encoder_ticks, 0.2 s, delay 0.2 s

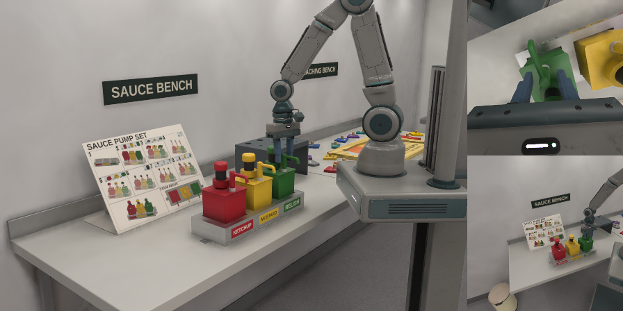R joints 24 10 11 139 1 34 42, 360 -60 186, -4 5 -100, 82 57 0, 40. Torso joints 568. Base. Camera 508 1374 564, 1 -97 -25, -100 -1 -1
2320,2158,2178,3627,2061,2440,2521,40,568,0,0,2048

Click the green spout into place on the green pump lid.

2326,2029,2174,3557,2089,2638,2497,40,568,0,0,2048
